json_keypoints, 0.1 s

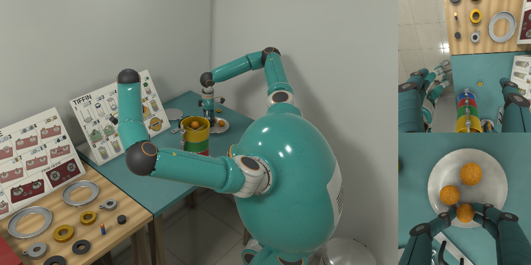R 437 -379 886, -1 -1 -100, -62 78 0, 27, tips 0 -23 146, 12 21 146, -12 22 147. L 463 203 1149, 1 0 -100, 90 -43 1, 126, tips 0 75 146, 12 -74 147, -12 -74 147. Base. Camera -191 1120 1945, 34 -75 -57, -91 -41 0
{"right": {"points": [438.4, -377.6, 1006.4, 451.4, -397.6, 886.4, 422.2, -360.7, 886.4], "thumb": [0.0, -22.7, 145.6], "index": [11.5, 21.4, 146.2], "middle": [-11.5, 21.6, 147.0]}, "left": {"points": [462.1, 203.2, 1268.8, 529.5, 171.7, 1149.6, 397.5, 234.3, 1148.0], "thumb": [0.0, 75.3, 145.6], "index": [11.5, -73.9, 146.7], "middle": [-11.5, -73.6, 146.6]}, "base": [0.0, 0.0, 0.000]}

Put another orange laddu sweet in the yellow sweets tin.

{"right": {"points": [438.3, -372.2, 1028.2, 446.9, -386.5, 908.3, 426.6, -361.0, 908.2], "thumb": [0.0, -17.6, 144.4], "index": [11.5, 19.0, 145.5], "middle": [-11.5, 16.0, 145.8]}, "left": {"points": [462.1, 203.2, 1268.6, 529.4, 171.7, 1149.4, 397.4, 234.3, 1147.8], "thumb": [0.0, 74.6, 145.4], "index": [11.5, -73.1, 146.6], "middle": [-11.5, -73.7, 146.5]}, "base": [0.0, -0.1, 0.000]}
